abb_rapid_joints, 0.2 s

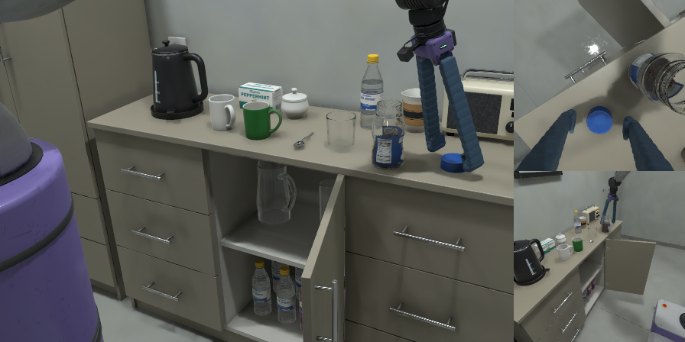R joints 21 68 61 -9 35 -157, 974 -407 845, 24 -18 -95, 62 78 0, 110. Torso joints 283. Camera -307 -663 1386, 76 49 -42, 52 -85 -6
MoveAbsJ [21.4,67.9,60.9,-8.7,34.7,-156.6], vmax, fine, tool0;
g_MoveTo 110.1;
Set_torso [282.8];

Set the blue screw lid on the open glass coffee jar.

MoveAbsJ [21.5,69.1,60.2,-8.8,33.7,-156.5], vmax, fine, tool0;
